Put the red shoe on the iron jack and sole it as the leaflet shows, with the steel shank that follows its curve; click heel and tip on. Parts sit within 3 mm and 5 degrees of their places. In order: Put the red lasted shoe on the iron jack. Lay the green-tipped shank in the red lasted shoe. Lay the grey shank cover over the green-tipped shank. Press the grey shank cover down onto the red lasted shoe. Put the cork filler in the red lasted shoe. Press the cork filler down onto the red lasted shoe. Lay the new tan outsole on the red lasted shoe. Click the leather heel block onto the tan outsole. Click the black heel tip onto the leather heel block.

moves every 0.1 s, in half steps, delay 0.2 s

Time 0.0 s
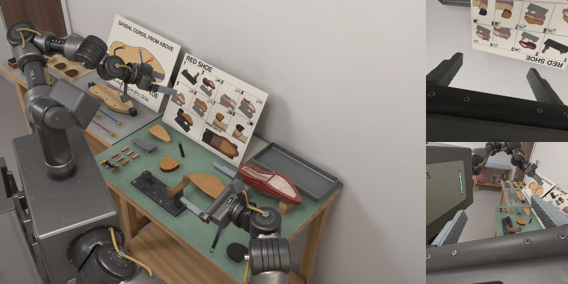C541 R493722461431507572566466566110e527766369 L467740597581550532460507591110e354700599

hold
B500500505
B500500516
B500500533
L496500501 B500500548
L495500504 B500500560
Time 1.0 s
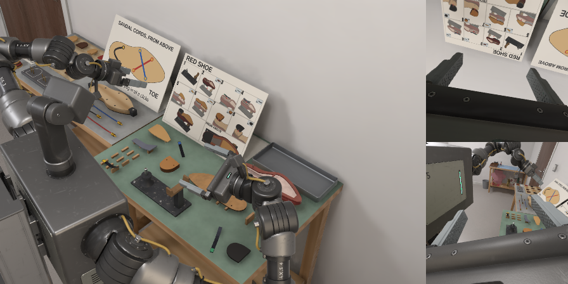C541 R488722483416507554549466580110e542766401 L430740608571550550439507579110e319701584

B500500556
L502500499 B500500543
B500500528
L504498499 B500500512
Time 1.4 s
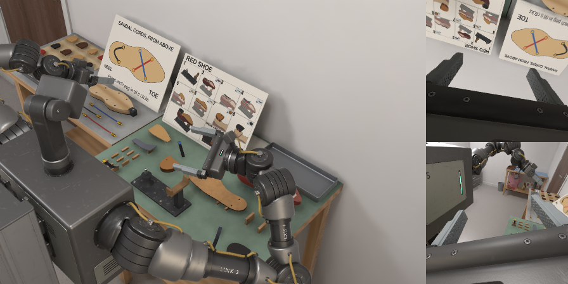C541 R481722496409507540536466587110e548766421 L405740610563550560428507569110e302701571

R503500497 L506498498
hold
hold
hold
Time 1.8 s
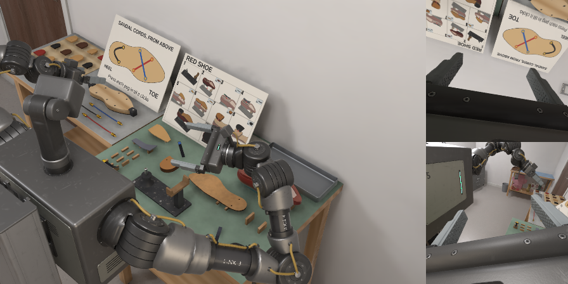C541 R480722498407507537533466588110e549766429 L400740610560550563425507566110e296700566

hold
R507508504497500497486 L504508499493498498460
R517518510494502493500 L512518499486496496460
R533534522487504489500 L523536500471490494460
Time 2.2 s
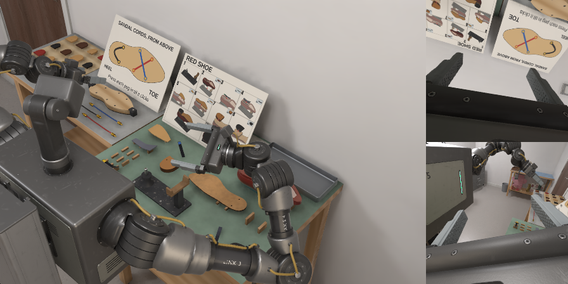C541 R480722498408508537533466588110e549765429 L400740610560550562425509566110e296699566

R545550535481504485500 L531554499458484491460
R560568543475506478500 L537568500447478488465
R568576549472508475500e524424497 L543576498442474487500
R571578551471510473500e525408493 L543578498440472488500
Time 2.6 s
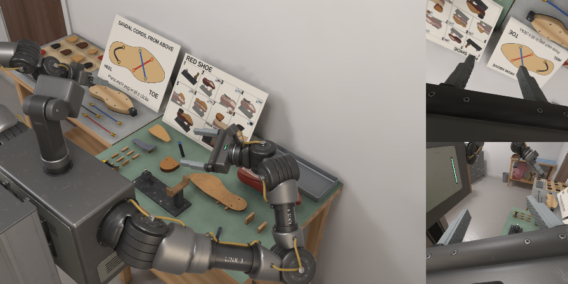C541 R488731504410521538532473591096e552758429 L406750610558562553420529553059e306689570

R572578550471512473500e522402498 L543578496439468490500
R574580550473514472500e517408510 L543578496440466494500
R577580551473514470500e511408524 L543578496441464498500
R577580551473514472500e504416534 L545578496442462500500
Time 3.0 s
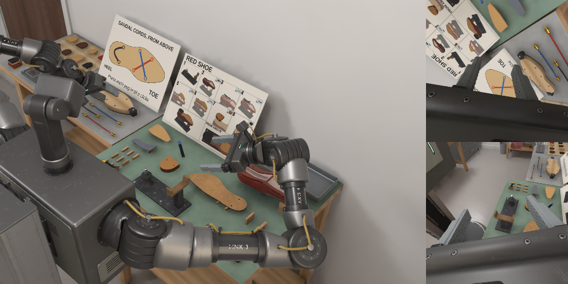C541 R502747514418543537535485593096e556741429 L414765610552577537415549519053e323682578

R575578551473516472500e496426545 L543576496442460502500
R575578551473518472500e493438554 L541576497445458505500
R575578551475518470500e486444562 L541576497446458509500
R574578550477518469500e481450566 L543576496449456512500
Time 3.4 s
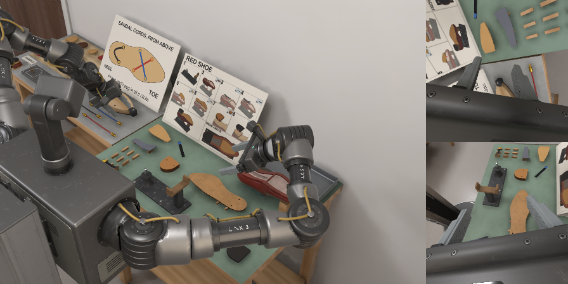C541 R518763524431564535542495591096e556726437 L423781609543588517415546476053e342683586

R574576550477518471500e475454574 L543574496450456514500
R577576551477518471500 L540570495454456515500
R575576551479520471500 L534564496459460518500
R570574549479520471500 L530556496466464518500
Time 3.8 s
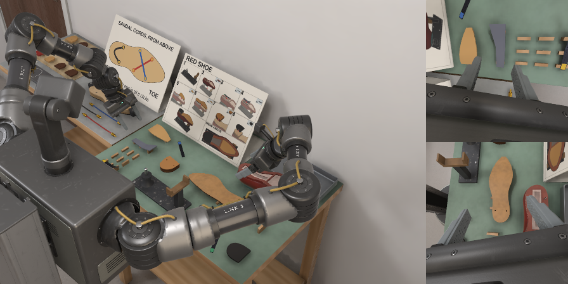C541 R533778533449580530552501585096e552717451 L431795608532595497425524439053e361691593

R565566544482518474500 L524544497473472514500
R554554537485514477500 L516528498482480509500
R542544532490512480500 L510516499490488507500
R527530521494510485500 L504508499
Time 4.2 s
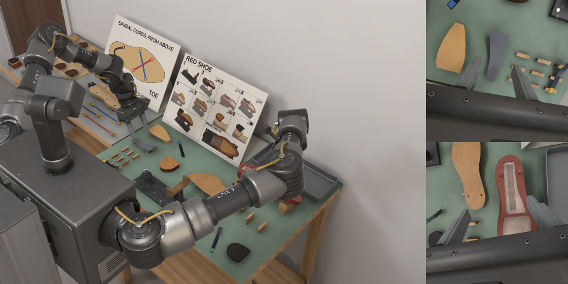C541 R545790541465590525561502579096e546717464 L436804608525596484437504423053e371698595

R516520514495506491500
R508510506
R501504504
hold
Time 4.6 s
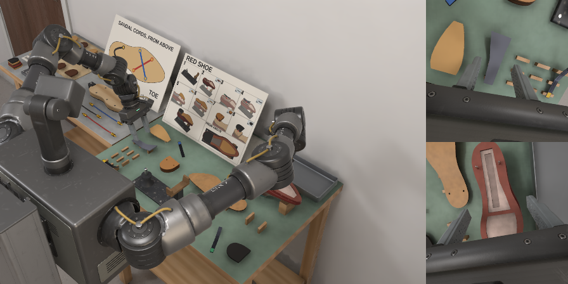C541 R551795545474594522565500576096e540719475 L437806607523596482439500420053e375700595

hold
hold
R498508501
R495518504
R490532507
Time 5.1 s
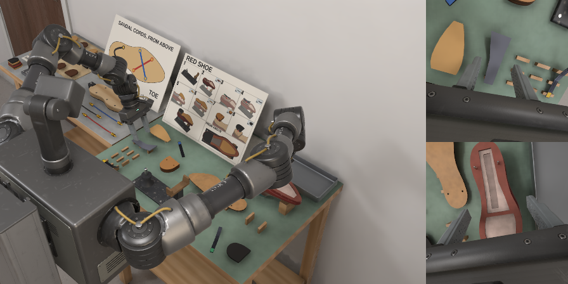C541 R551796545474594522565500576096e540719475 L437806607523596482439500421053e375700595

R489542512
R487550512
R487550512
R486548510
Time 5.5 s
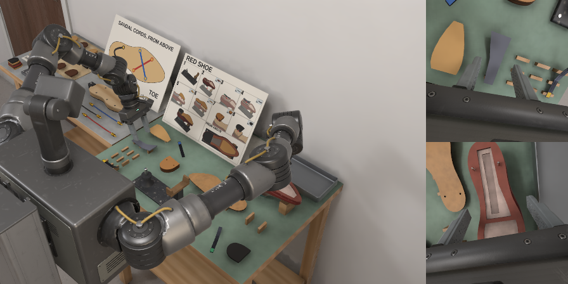C541 R549802546474594522565500576096e539724477 L437806607523596482439500421053e375700595

R488542510
R491532507
R493520504
hold
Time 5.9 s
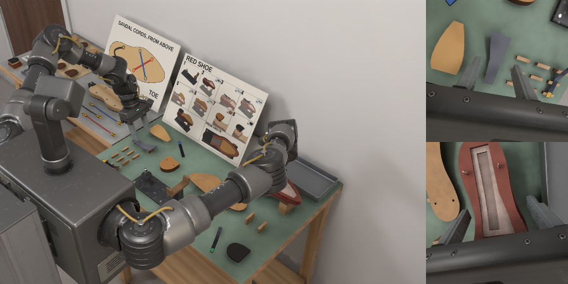C541 R547811549474594522565500576096e537730479 L437806608523596482439500421053e375700595

R498502501502500499500
hold
hold
R500500500500500500460
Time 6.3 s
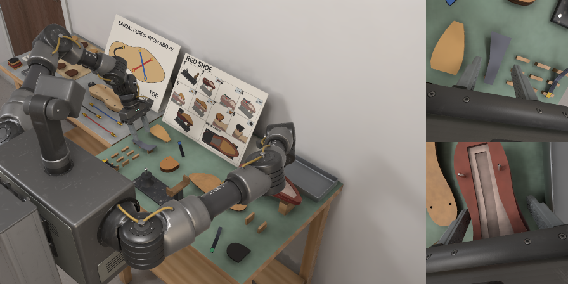C541 R546813549474594523565500576096e538730478 L437806608523596482439500421053e375700595

R500500500500500500460
R500500500500500500460
hold
R500500500500500500460
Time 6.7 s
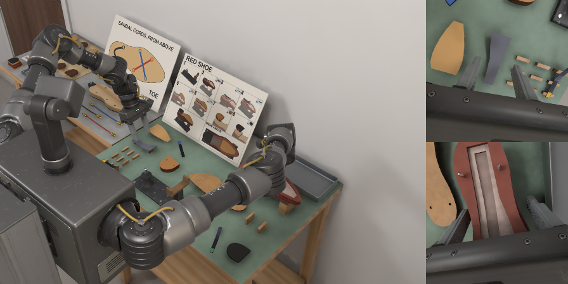C541 R546813549474594523565500576081e538730478 L437806608523596482439500421053e375700595

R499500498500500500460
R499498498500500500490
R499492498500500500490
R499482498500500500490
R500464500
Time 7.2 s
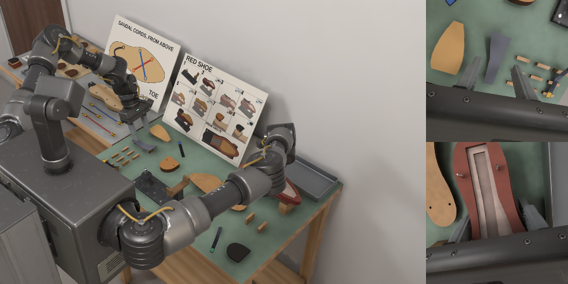C541 R546813549474594523566500575070e538730478 L437806608523596482439500421053e375700595

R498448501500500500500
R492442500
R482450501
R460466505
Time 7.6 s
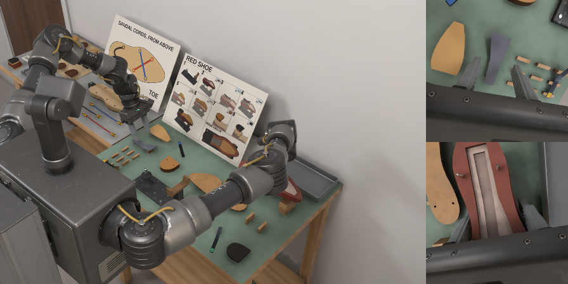C541 R546807549474594523566500575071e539725477 L437806608523596482439500421053e375700595

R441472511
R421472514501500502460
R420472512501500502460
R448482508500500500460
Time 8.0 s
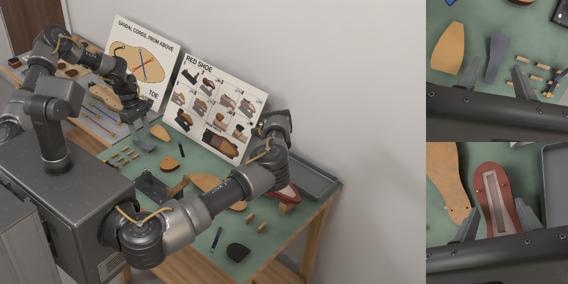C541 R537800551475594523566499575060e540722475 L437806608523596482439500421053e375700595

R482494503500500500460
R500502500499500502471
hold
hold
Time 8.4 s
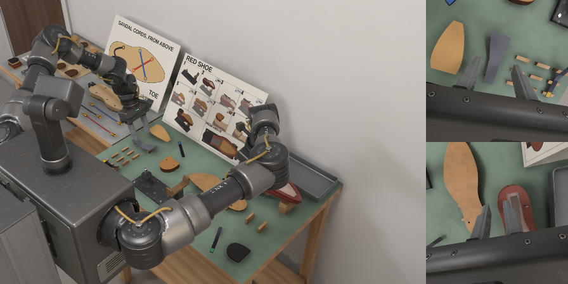C541 R529796552475594523566499575007e540721476 L437806608523596482439500421053e375700595

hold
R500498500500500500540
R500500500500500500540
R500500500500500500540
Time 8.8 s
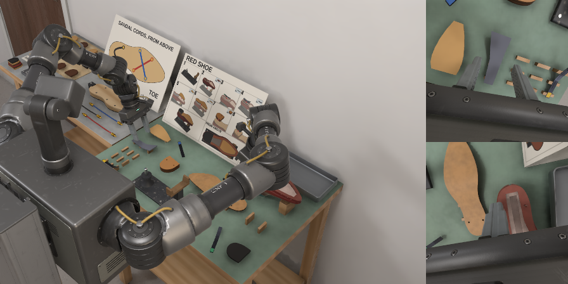C541 R529797552474594523566500575000e539721476 L437806607523596482439500421053e375700595

R500500500500500500540
R500500500500500500540
R500500500500500500540
R499500498500500500540
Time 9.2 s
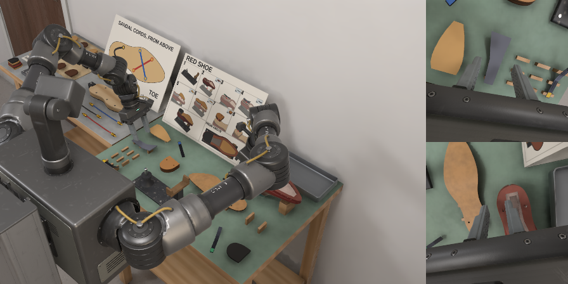C541 R529797552474594523566500575042e539721476 L437806607523596482439500421053e375700595

R499500498500500500532
hold
hold
hold
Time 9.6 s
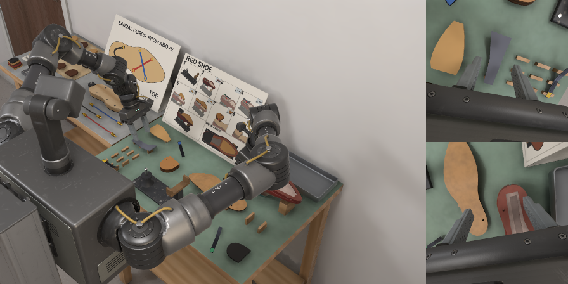C541 R529797552474594523566500575096e539721476 L437806608523596482439500421053e375700595

hold
R504496499
R512490497
R525482493
R544478485500498500500
R560480479500496500500
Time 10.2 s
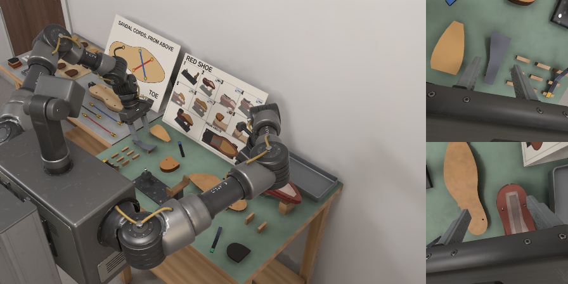C541 R530796552474594523566500575096e540720475 L437806608523596482439500421053e375700595

R572490475500496500500
R571504478499496498500
R557514482
R540516487
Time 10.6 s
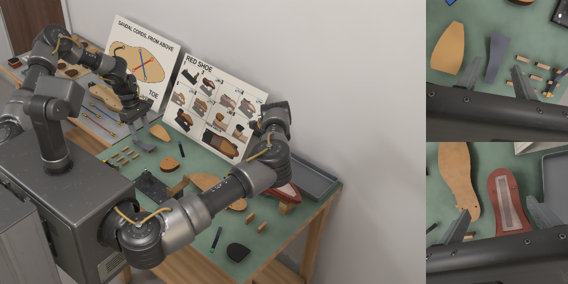C541 R542793548473594522564500577096e540717474 L437806607523596482439500421053e375700595

R526512490500498500500
R515508496
hold
hold
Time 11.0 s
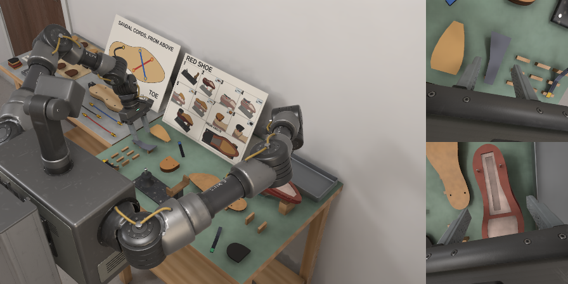C541 R549795545473594522563500577096e540718475 L437806608523596482439500421053e375700595

hold
R496506501
R495516504
R491532507
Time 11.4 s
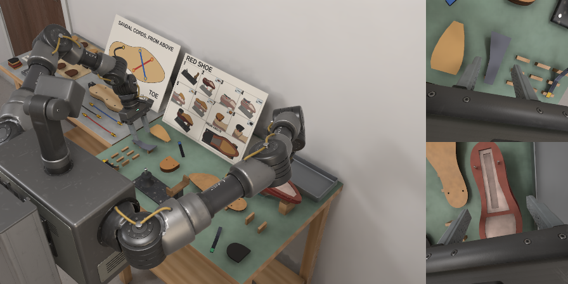C541 R550796545473594521563500578096e539719476 L437806608523596482439500421053e375700595

R488544510
R484550511
R485550513
R487546512
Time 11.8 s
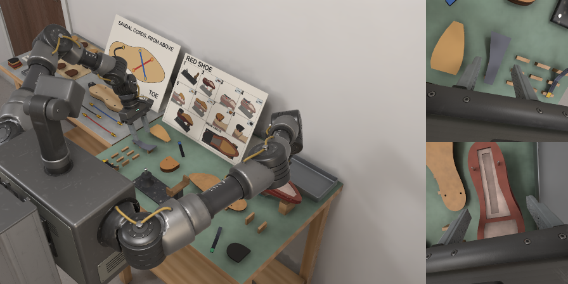C541 R548803547473594521563500578096e538724477 L437806607523596482439500421053e375700595

R490542509
R491530507
R495518504
R499508502
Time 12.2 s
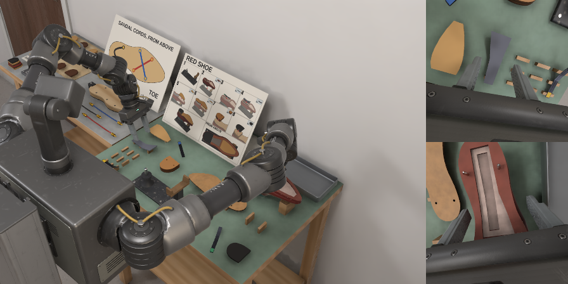C541 R546811549473594521563500578096e537728479 L437806608523596482439500421053e375700595

R500504500
hold
hold
hold
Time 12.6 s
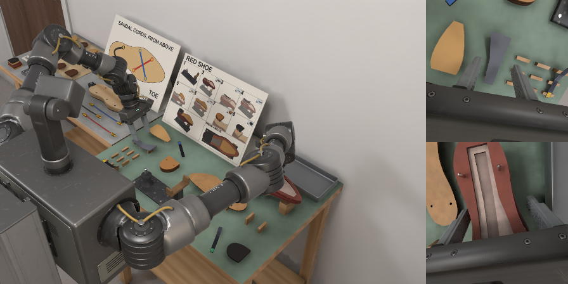C541 R545813549473594521563500578096e536730480 L437806608523596482439500421053e375700595

R499500498500500500460
R499500498500500500460
R500500500500500500460
R500498500500500500460
R498498501500500500460
R498500501500500500490
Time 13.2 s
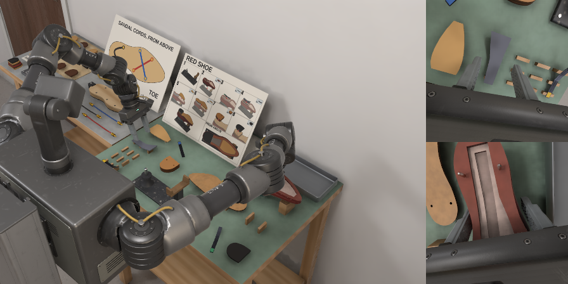C541 R546813549473594522563500578072e537730480 L437806607523596482439500421053e375700595

R498494501500500500490
R498486501500500500490
R500472500
R502454499
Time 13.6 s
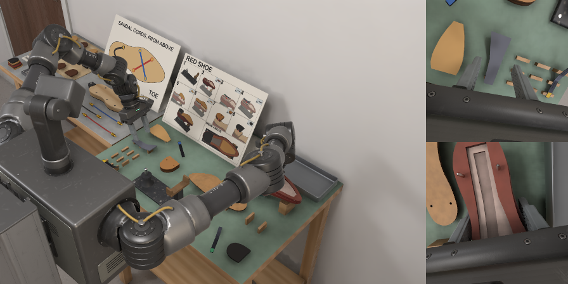C541 R545813549473594521563501578070e537730480 L437806608523596482439500421053e375700595

R496446499
R487446499
R471452502
R452456507
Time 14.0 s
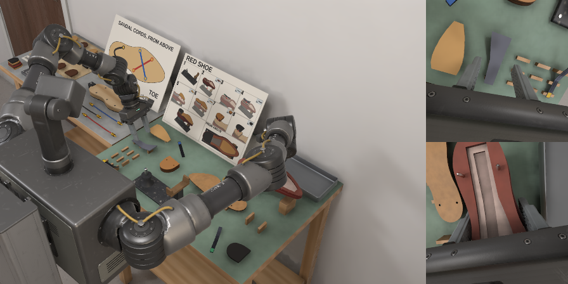C541 R545805549473594522563500578070e538725478 L437806608523596482439500421053e375700595

R430460511500502500500
R416462513
R406462514
R404464515500500500500
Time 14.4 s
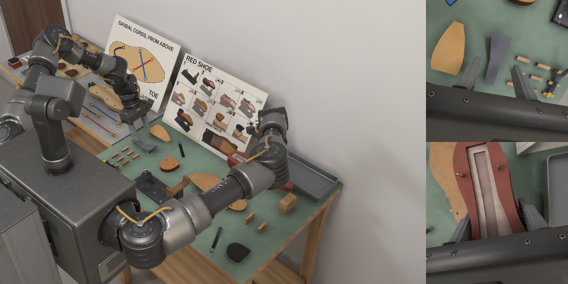C541 R533798552474594522564500577070e539721476 L437806608523596482439500421053e375700595

R402466515
R402468515
R404468515498500501500
R404466515500502500500
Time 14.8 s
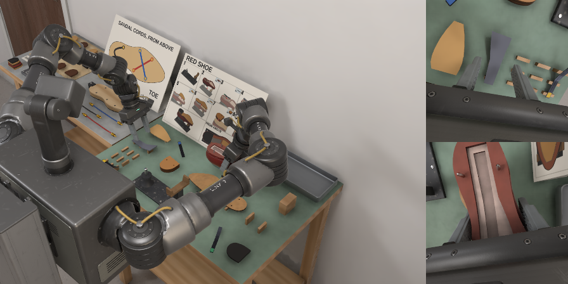C541 R514792555474594522564500577070e537719479 L437806608523596482439500421053e375700595

R406468514
R410468513
R422472512498500501500
R436476510
